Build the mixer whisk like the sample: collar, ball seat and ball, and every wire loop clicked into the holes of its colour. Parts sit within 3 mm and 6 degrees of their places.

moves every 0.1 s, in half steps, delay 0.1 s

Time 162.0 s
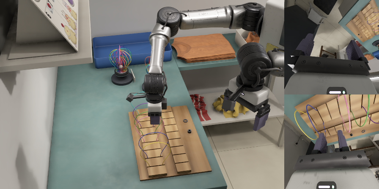C537 R501740523500600501500499600033e517667601 L562662438500600500439500580094e642632444

R502504400499482501500
R501506416499484501500
R499514442500488500500
R498526467500492500500
R498538486
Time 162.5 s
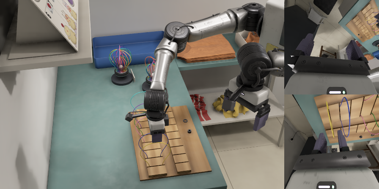C537 R502743501501600500485500599033e524673577 L562662438500600500439500580094e642632444

R499540496
R500528500
hold
hold
hold
hold
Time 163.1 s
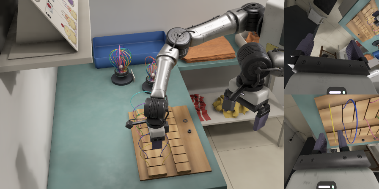C537 R502749500500600500484500599033e526678574 L562662438500600500439500580094e642632444

R499502501500500500480
R499502501500500500467
hold
hold
hold
hold
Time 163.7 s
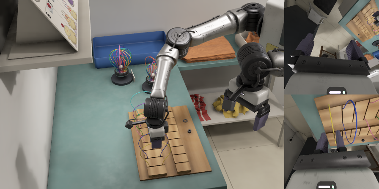C537 R502750500500600500484500599020e526678574 L562662438500600500439500580094e642632444

hold
hold
hold
R500496500
R500476500
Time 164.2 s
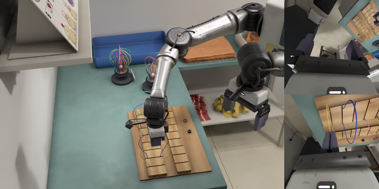C537 R502750500500600500484500599001e526678574 L562662438500600500439500580094e642632444

R500448500
R500420500
R499400501
R500390506e493434517
R499390511500502500500e494432521
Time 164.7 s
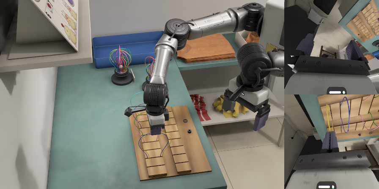C537 R501732501500600500484500599001e524669577 L562662438500600500439500580094e642632444

R498394525500504500500
R499400541500506500500
R499412559500506500500
R500426575500508500500
R499444589501510499500
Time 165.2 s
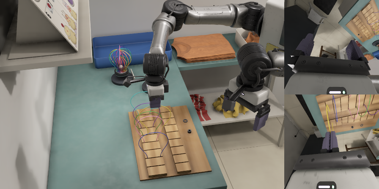C537 R501706511499600499489501599001e522653588 L562662438500600500439500580094e642632444

R500462599501512499500
R499478608501514499500e493480607
R497490612501514499500
R497498612501514499500
R499504610500512500500
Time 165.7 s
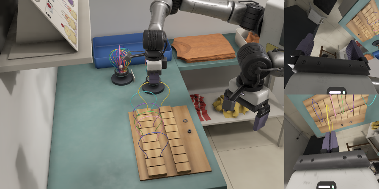C537 R501698537500600500500500600001e519647614 L562662438500600500440500580094e642632444

R500504612500512500500
R500504612501514499500
R499502610501514499500e525512604
R497504612500514500500e529516600
R497502612500512500500e535522600
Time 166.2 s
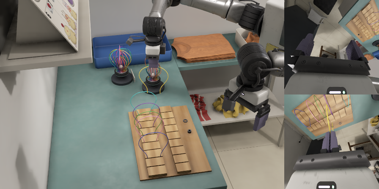C537 R501699566499600500512500599001e523650642 L562662438500600500439500580094e642632444

R499502610501512499500e540526596
R499502610501514499500
R499502610500514500500
R499502610500514500500
R499502610501512499500
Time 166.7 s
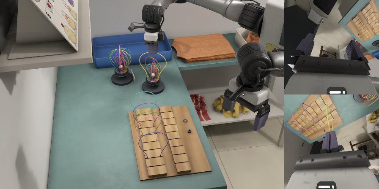C537 R501699595499600500523501597001e534657667 L562662438500600500439500580094e642632444

R499504610501512499500
R499502610500514500500
R499502610500514500500
R499502610501512499500
R499502608501512499500
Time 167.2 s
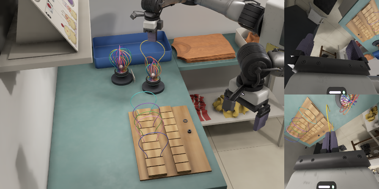C537 R500700624500600499535501594001e549669686 L562662438500600500439500580094e642632444

R497502602500512500500e552542534
R498502582500510500500
R499502557501508501500
R500500530503504500500
R499500511
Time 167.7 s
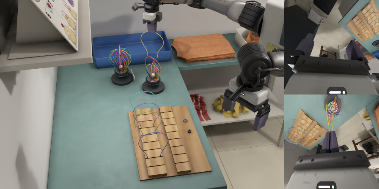C537 R500700645500600499543501590001e561678694 L562662438500600500439500580094e642632444

hold
hold
R499524499501500499500
R499552499
R500578500501500499500
R501592499e514514507
